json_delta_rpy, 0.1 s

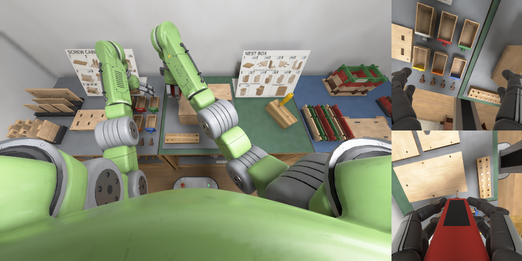R 540 95 281, 1 -1 -100, -99 17 -1, 35, tips 18 -24 146, 18 26 146, -18 26 146, -18 -25 145. L 551 313 223, 1 0 -100, 26 -96 0, 126, tips 19 89 137, 18 -89 137, -18 -89 137, -18 89 137. Base. Head 0 65. Camera 93 2 791, 42 0 -91, 0 -100 0

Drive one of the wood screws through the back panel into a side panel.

{"right": {"grip": 0.16}}
